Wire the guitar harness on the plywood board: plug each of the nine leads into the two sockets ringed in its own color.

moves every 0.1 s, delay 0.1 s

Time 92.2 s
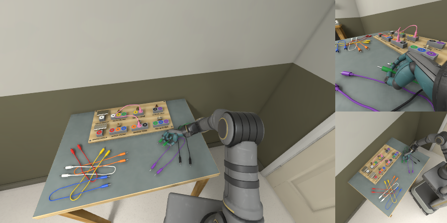C546 R497658347449567446428500569001t515530590i515550591m505537554e545571304

hold
hold
hold
hold
R500490502503500499500
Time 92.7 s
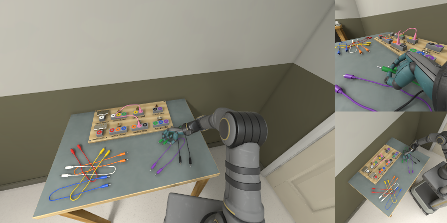C546 R497656347449567446428500569001t515530590i515550591m505537553e545569302

R498478505506499496500
R495458510514498492500
R492444514522497487500
R490437518529497484500
R488438520533496481500
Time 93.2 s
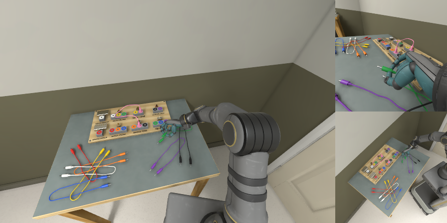C546 R495641351459581459426496567001t515530590i515550591m505537553e542561294

R487446522535496480500
R486455524536496480500
R485468527536496480500
R485479529536496480500t501505498i501495498
R485493529536496480500t501506497i501494497
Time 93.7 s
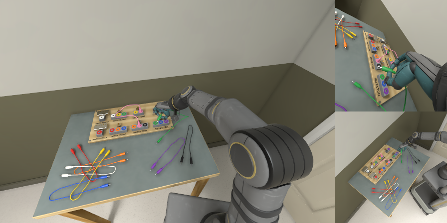C546 R490622363489599507419487557001t515530590i515550591m505537553e538552277

R485504528535496480500t501507497i501493497
R487515524533496481500t501508496i501492496
R489522520530497483500t501509495i501491495
R492528516527497484500t502511495
R494529514525498485500i502491495
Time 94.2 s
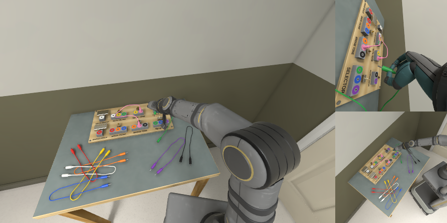C546 R485624375512585551412486545000t515530590i515550591m505537553e535552278

R495531512523498487500
R495533510522497489500t500507497i501494497m500501500e505521536
R496534507517498491500t500504498i500496498e502523534
R497532505512498494500e499522529
R499525503507499497500e498516520
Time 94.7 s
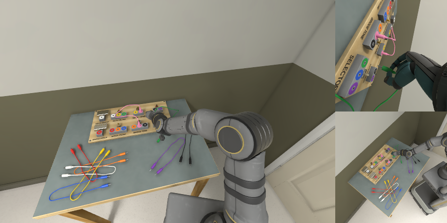C546 R483638381525559576408490538001t515531590i515550591m505538553e538560293

R500518501e498511513
R501509500e499506507
R501504500e500502503
Re500500501
hold
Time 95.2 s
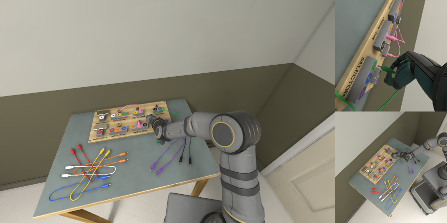C546 R483645382526554580407490536001t515531590i515550591m505538553e537565298

hold
hold
hold
R501501500500499497500
R501503500500498495500
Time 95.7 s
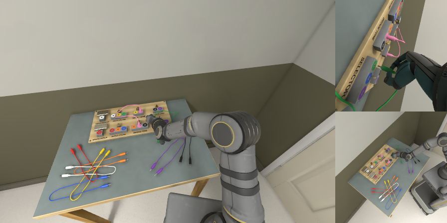C546 R483645382526554580407491536001t515531590i515550591m505538553e537565299

R501504500500498495500
R501504500
R502504500
R501503500
R501503500
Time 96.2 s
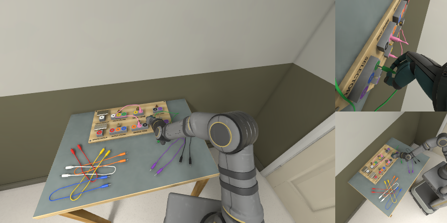C546 R483647382527553581406495535001t515531590i515550591m505538553e536565299

R501502500
hold
hold
hold
hold
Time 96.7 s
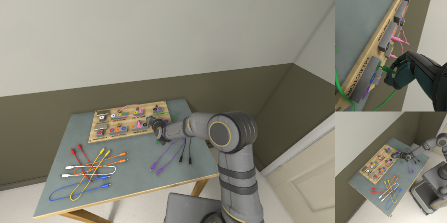C546 R483648382527553581406495535001t515531590i515550591m505538553e536566299

R500501500500499499500t501506498i501494498
R500502500t501509496i502491496
R501505500500499499500t501510495i502490495
R502507500t501511494i502489494
R502509500t502513492i502487492
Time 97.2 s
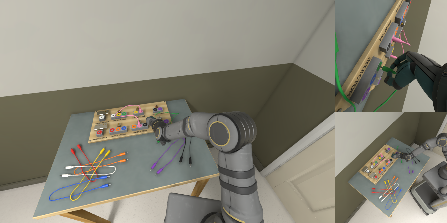C546 R483648382527552581406496534000t515531590i516550591m505538553e536566300

R502510500t503516491i503485491
R502511500t504517489i504484489
R502512500t504519488i503482488
R502510500t505521486i505480486
R502508500i505480486
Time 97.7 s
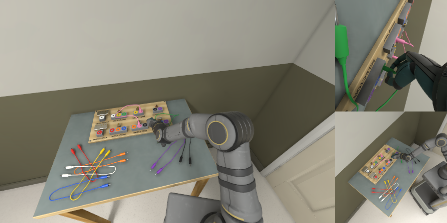C546 R483651382527552581406496534000t513532589i515550591m505538553e536568302

R502505500499500499500
R502502500t505520486
R502501500
hold
hold
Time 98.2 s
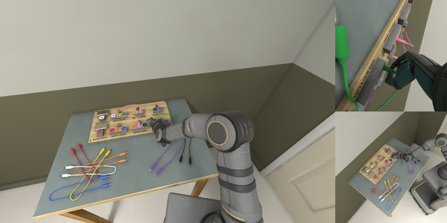C546 R483651382527552581406497534000t513532589i515550591m505538553e536568301

R502501500t503516490i503484490
R501499500t501506497i501494497
R500496495t500499500i500500501
R499491490499500501500t500498500i500501500
R500483485493501504500t500498500i500501500
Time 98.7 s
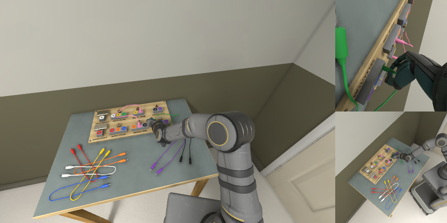C546 R483650381527552581406497534001t514531590i515551592m505538553e536567300

R502475483486503508500t500497500i500502499
R506473486478504513500t500493500i499505499m500499502
R510474491472506517500t500491501i499507500m500499505
R514478495468506519500t500492501i499506500
R516481499467506520500m500500505
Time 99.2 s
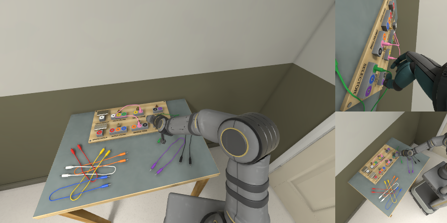C546 R484641374520576561409491541011t513524590i514557591m505537556e539558290

R519484501466506520500m500500505e500496493
R522487503465506521500e500502502
R524490503465506521500t500499500
R526494504464506521500m500500502
R528498505464506521500
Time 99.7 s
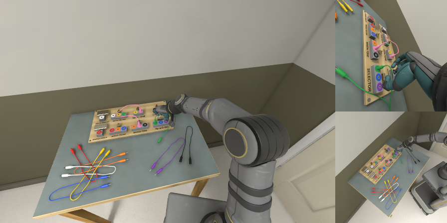C546 R492636373495599514417488555015t514520591i514559591m505537561e540557288

R529502505464506521500
R529506504465506521500
R529510502466506521500
R525514499470505518500
R520516497476504515500
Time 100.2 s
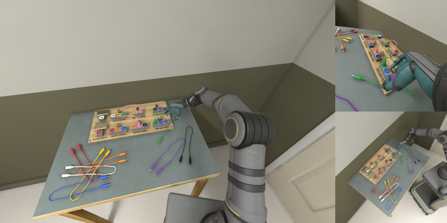C546 R503638373463586465426495567016t514520591i514559591m505537563e547568301

R513515495484503509500
R507513494492502505500
R503508496497501502500
hold
hold
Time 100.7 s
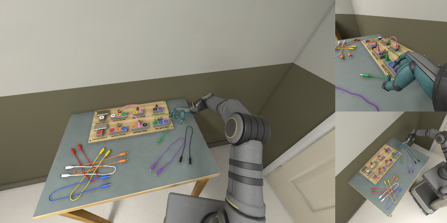C546 R507643371452573452429500570016t513520591i514559591m505537563e552576307

hold
R497503496500499500500t501502500i500498500
R493508493500498500500t501506498i501494498m500500499
R484516486500495500500t500502500i500498500m500499500
R476523481500492500500t501507498i501493498m500500499
R469528475500487500500t500499501i500501501m499500500
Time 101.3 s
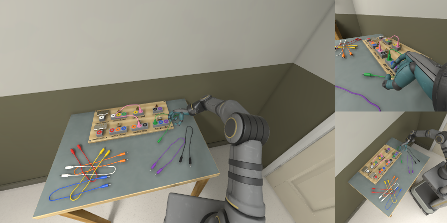C546 R506645370453573451428500569011t514523590i514556591m505537562e552576307

R467530474500484500500
R469529475500485500500m500500501
R473526479500489500500
R479522483500493500500t500499500
R485518487500497500500
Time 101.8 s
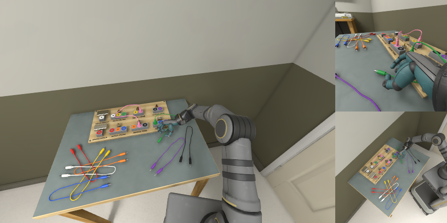C546 R493657359463573442416500554011t514523591i515556591m505537562e547581311

R491513492
R496509496
R499505498
hold
hold
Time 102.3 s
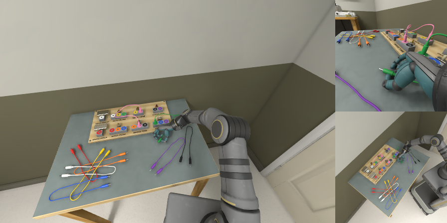C546 R487664355466573441414500550012t515522590i515556591m505537563e545583312

Ri499501500
Rt500502500i500498500
Rt500505500i500496500
hold
Ri500496500
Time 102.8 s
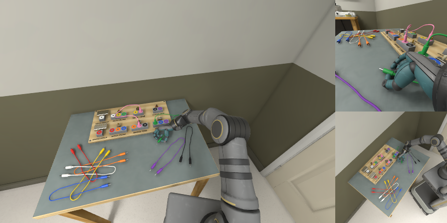C546 R487664355466573441414500550010t515523590i515555591m505537563e545583313

R501501500i500496501
Ri500496501
Rt499497500i500496500
Ri500495500
Rt500501499i501498499m500500499
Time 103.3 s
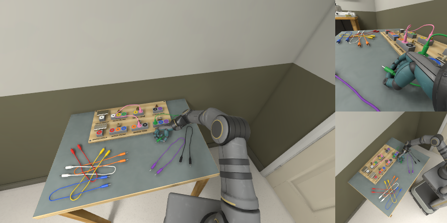C546 R487664355466573441414500550005t515526590i515550592m505537563e545583313

Rt500506498i501496497m500500497
Rt501510496i502493495
Rt500510496i501492496m500500497
Rt500510496i501492496m500500497
Ri501492496
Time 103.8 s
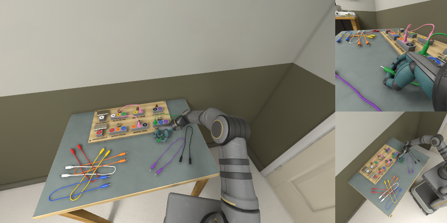C546 R487664355466573441414500550003t516527589i516548590m505537560e545583313

Rm500500497
R501497500t501510496
R502494499m500500498
R502489499t501507498i502493497m500500498
R501485499t500503499i501495498m500500498
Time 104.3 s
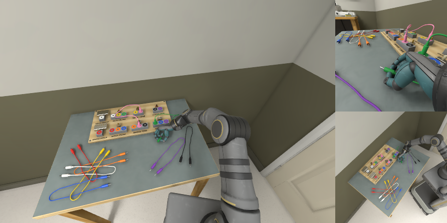C546 R487664355466573441414500550001t515529589i515548591m505537556e545583312

R501481500t500502500i500496499m500500498
R501479500i500496498m500500498
R501484500
Rt501505498i501495497
hold
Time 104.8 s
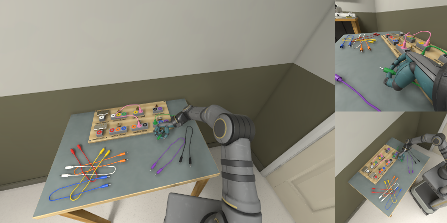C546 R488656355466573441414500550002t514528590i516548592m505537553e546579310

hold
R496492504503499500500
R490483508506499498500
R478469516513497496500
R468459523521496494500
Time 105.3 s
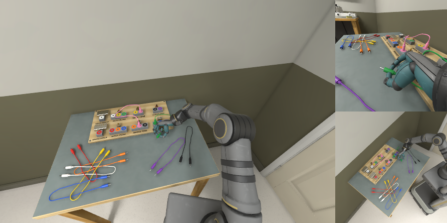C546 R487654355466574442413499550002t515528590i515548591m505537553e545577309

R459455530529494492500
R455457532533493491500i501494498
R453465533536492490500t501507498i501493497
R454473533538492490500t501508497i501492496
R454481532538492490500t502509497i502492495
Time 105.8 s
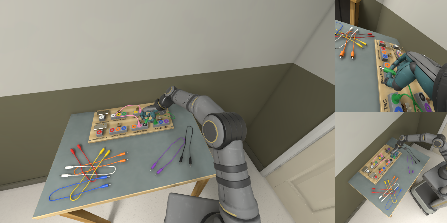C546 R470637369482595476408492539002t515528590i515547592m505537553e534572305

R456488531538492489500t502510496i502491494
R456495530538492489500t502511495i502490493
R457501530539492489500
R458507530539492489500
R459512530538492489500i499489493
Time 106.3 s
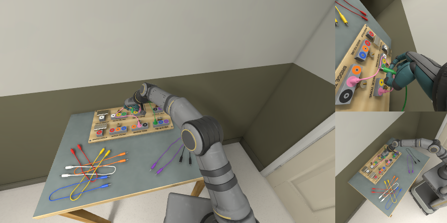C546 R450632385498595531403491522001t515528590i519547592m505537553e520576303

R462518528536492490500
R466524525533492491500
R475529519526494493500
R483531513518496495500
R492527508
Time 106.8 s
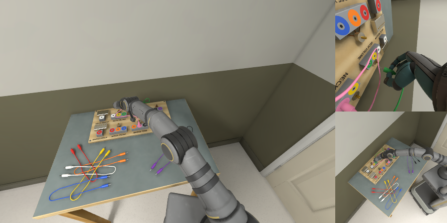C546 R434639399504567574400499507001t514529590i516547592m505537553e506590304

R497520504504499499500t503509496i501491495
R500511501t502505498i500494497
Rt502504498i500495497
R501501500
hold
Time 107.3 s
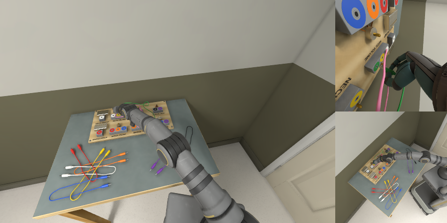C546 R431647401504561579400500505002t515528590i516547592m505537553e504597305

hold
hold
R502501499503499497500
R502502499505497495500
R501503499505497495500
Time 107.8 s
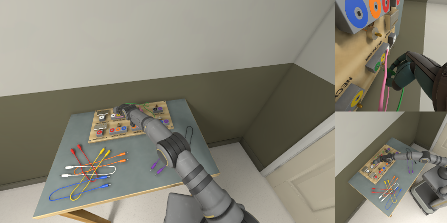C546 R432647401505560580400501505002t516528590i516547592m505537553e504597305

R501503500
R501503500
R501503500
R501502499
R501502499
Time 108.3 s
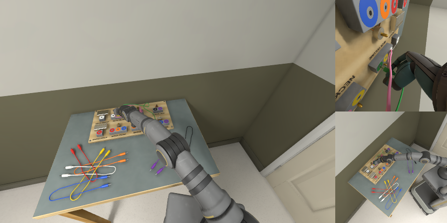C546 R432649401505556582400506503002t516528590i516547592m505537553e503597304

hold
hold
R500501500499498498500t501506498
R500502501498497496500t501510496i502491495
R501505501498497496500t501511495i502490494
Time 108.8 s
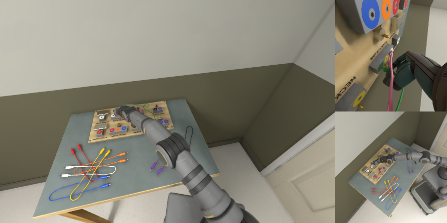C546 R432649401505556582400506502002t516528590i516547591m505537553e503597305

R502507501
R503510500t502513494i501487491
R504511500t502514493i501484489
R503511501t503516492i502482487
R503512500t504518490i504481486
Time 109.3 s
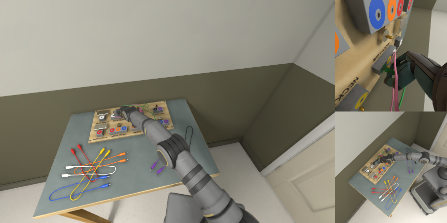C546 R431651401505557582400509499001t514529589i516548592m505537553e503600306

R503515501t505520489i505480484
R504516501t505521488i505479483
R504516501t504521487i505479484
R503512500
R503505499
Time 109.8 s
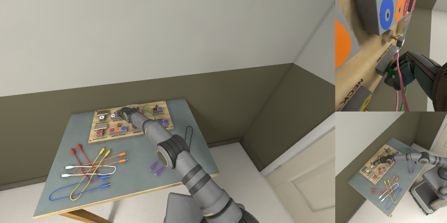C546 R432653401504557582400509499000t514530589i515548592m505537553e503602306

R502501499
R502500499499500499500
hold
hold
hold
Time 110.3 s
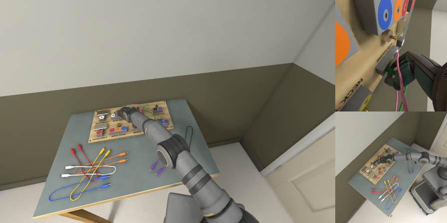C546 R432653401505558581400509499000t514531589i515548592m505537553e504601306

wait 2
R502499499t502513493i503486490m500500502
R502497496t500499499i500500497m500499506
R503493492t500490502i499510499m500500507
R505483485t500488503i499511499m500501506
R511471478499500500500t500488503i499511500m500500505
R522459471492501501500t500495500i500505500
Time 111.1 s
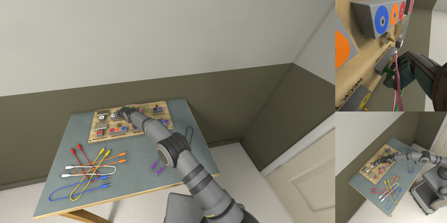C546 R433651398505558581400510499010t514524591i515556591m505537559e504595304

R535451466483502501500t500499499i500501500
R547449464473502502500e542443484
R556454464466503502500i500499500e545454486
R563462464461503503500e544466490
R568470464458503503500e541476493
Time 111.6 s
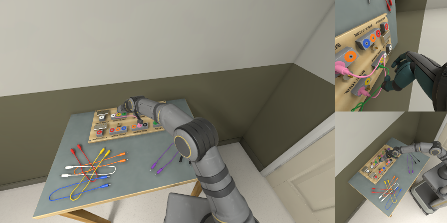C546 R448633384505578563400507500017t514519591i514560591m505536563e518570298

R572479465457503503500
R573486466456503503500
R574494466456503503500
R575502466456503503500
R574510466457503503500
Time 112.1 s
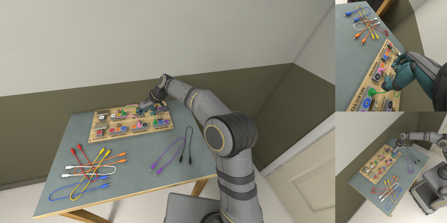C546 R478625366502600505400502502016t514519591i514560591m505536563e534563296

R573518466459503503500
R570526466462503502500
R567535465464503502500
R560544466468502502500
R553550468472502502500
